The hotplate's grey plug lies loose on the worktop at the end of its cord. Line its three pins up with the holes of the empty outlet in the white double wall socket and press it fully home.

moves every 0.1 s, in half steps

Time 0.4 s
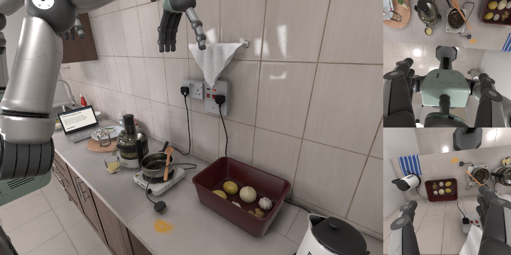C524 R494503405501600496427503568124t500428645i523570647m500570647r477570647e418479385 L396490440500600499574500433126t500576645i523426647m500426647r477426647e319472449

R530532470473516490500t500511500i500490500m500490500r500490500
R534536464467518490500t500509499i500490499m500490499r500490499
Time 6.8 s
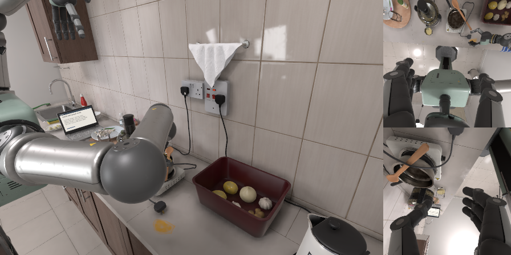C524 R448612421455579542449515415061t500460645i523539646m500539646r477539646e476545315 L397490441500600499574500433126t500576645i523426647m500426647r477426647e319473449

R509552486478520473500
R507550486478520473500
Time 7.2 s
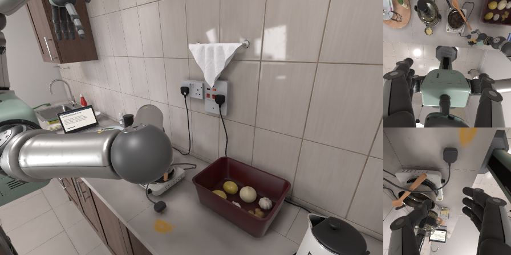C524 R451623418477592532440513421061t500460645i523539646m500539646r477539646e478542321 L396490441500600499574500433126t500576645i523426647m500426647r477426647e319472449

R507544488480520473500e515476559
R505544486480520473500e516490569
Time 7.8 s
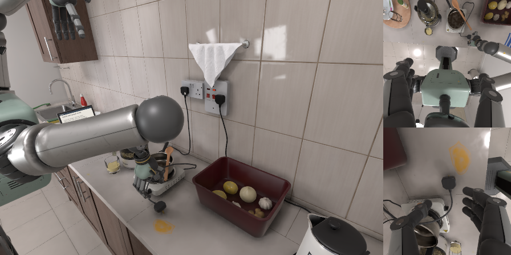C524 R454638413512598513428518432061t500460645i523539646m500539646r477539646e482536346 L396490441500600499574500433126t500576645i523426647m500426647r477426647e319472449

R499526490489512481500
R498514492493508488500
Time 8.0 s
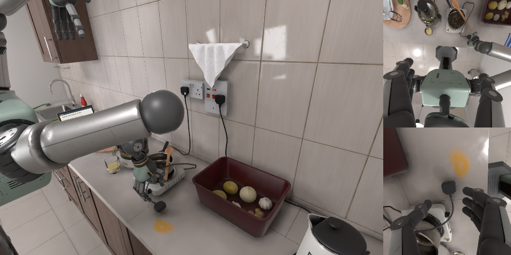C524 R454641412518598509427520435061t500460645i523539646m500539646r477539646e482536355 L396490441500600499574499433126t500576645i523426647m500426647r477426647e319472449

hold
hold
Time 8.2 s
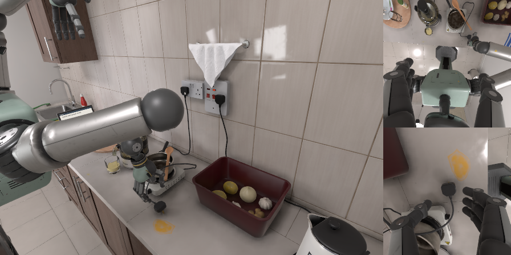C524 R454641412520598508427520435061t500460645i523539646m500539646r477539646e482536358 L396490441500600499574500433126t500576645i523426647m500426647r477426647e319472449

hold
hold
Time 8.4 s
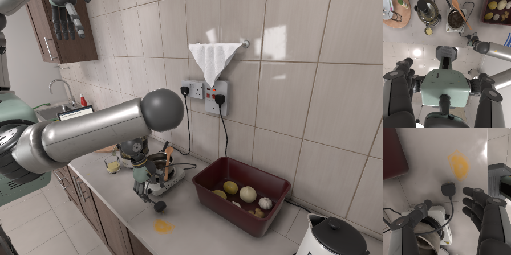C524 R454641411520598508427520435061t500460645i523539646m500539646r477539646e482536358 L396490440500600499574500433126t500576645i523426647m500426647r477426647e319472449

hold
R496498502
R494498502
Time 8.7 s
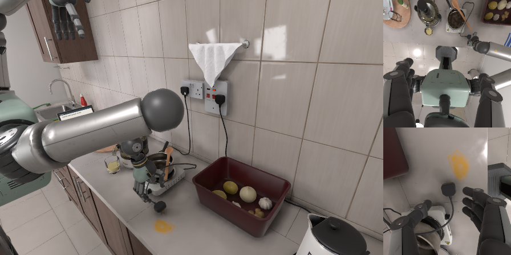C524 R454641412520598508427520435061t500460645i523539646m500539646r477539646e482536358 L396490441500600499574500433126t500576645i523426647m500426647r477426647e319472449

hold
hold
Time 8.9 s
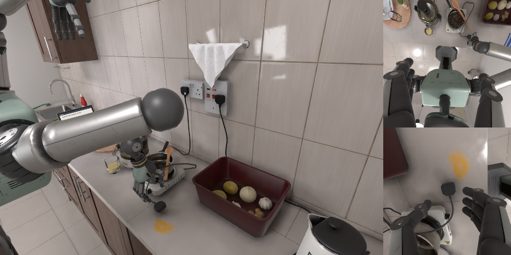C524 R454641412520598508427520435061t500460645i523539646m500539646r477539646e482535358 L396490441500600499574500433126t500576645i523426647m500426647r477426647e319472449

hold
R498512500
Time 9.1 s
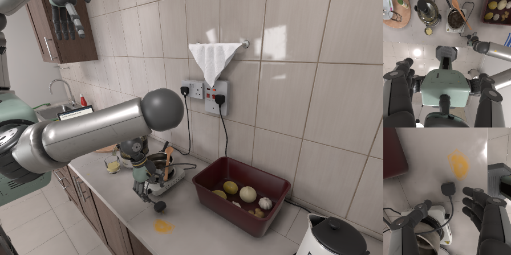C524 R454641412519598508427520435061t500460645i523539646m500539646r477539646e482535358 L396490441500600499574500433126t500576645i523426647m500426647r477426647e319472449

R500528500500502500500
R502542502
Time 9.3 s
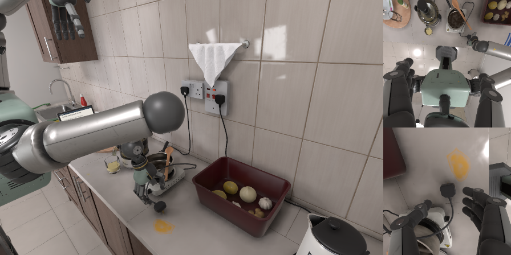C524 R454644412519598508426520436061t500460645i523539646m500539646r477539646e482538359 L396490440500600499574500433126t500576645i523426647m500426647r477426647e319472449

R502548504
R504550502498498500500
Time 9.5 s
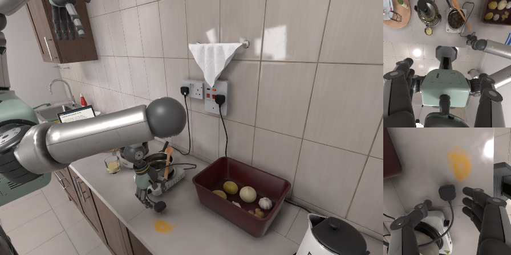C524 R455651412519598507426520436061t500460645i523539646m500539646r477539646e483541361 L397490441500600499574500433126t500576645i523426647m500426647r477426647e319472449

R504548502496494500500
R502550506494490502500
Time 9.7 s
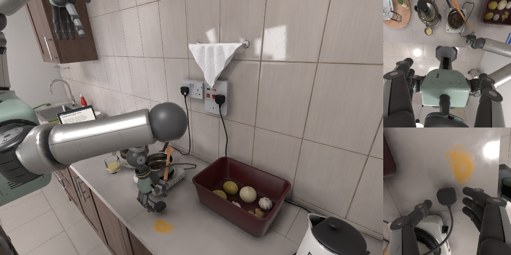C524 R455655413519598507427519434061t500460645i523539646m500539646r477539646e483545362 L397490441500600499574500433126t500576645i523426647m500426647r477426647e319472449

R499546510490488501500e500540528
R497534512488488499500e498538532
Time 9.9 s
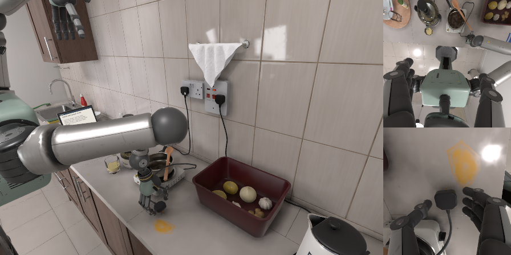C524 R456662414518598503431515429061t500460645i523539646m500539646r477539646e483549365 L396490440500600499574500433126t500576645i523426647m500426647r477426647e319472449

R497522510490490499500e496522528
R498508506e497506516
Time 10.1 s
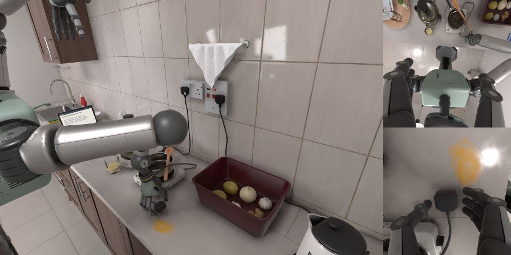C524 R456664415518598500433512427061t500460645i523539646m500539646r477539646e483552369 L396490441500600499574500433126t500576645i523426647m500426647r477426647e319472449

Re498498508
R496498498
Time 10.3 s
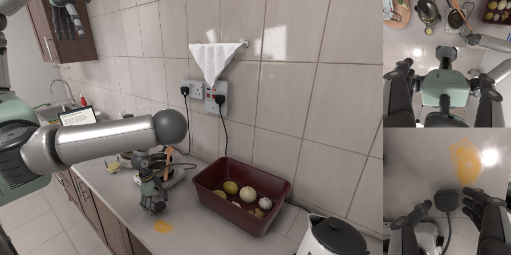C524 R456664415518598500433513427061t500460645i523539646m500539646r477539646e483552369 L396490441500600499574500433126t500576645i523426647m500426647r477426647e319473449

hold
hold
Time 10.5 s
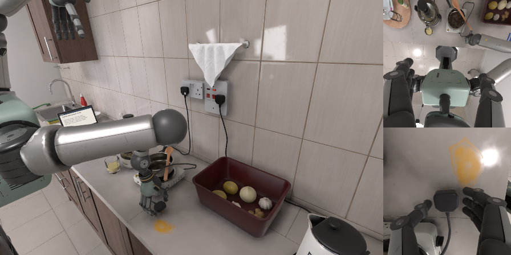C524 R456664415518598500433513427061t500460645i523539646m500539646r477539646e483552369 L396490441500600499574500433126t500576645i523426647m500426647r477426647e320473449

hold
Rt500504500i500497500m500497500r500497500
Rt500505500i500495500m500495500r500495500
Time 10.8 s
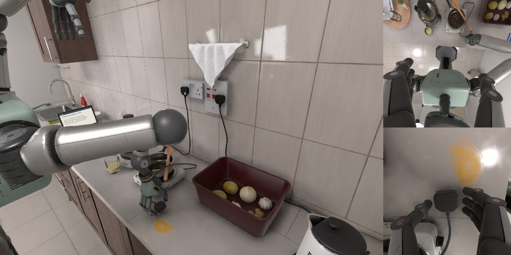C524 R456664415518598500433513427059t500461645i523538646m500538646r477538646e483552369 L396490441500600499574500433126t500576645i523426647m500426647r477426647e320473449

Rt500505500
Rt500505500i500495500m500495500r500495500
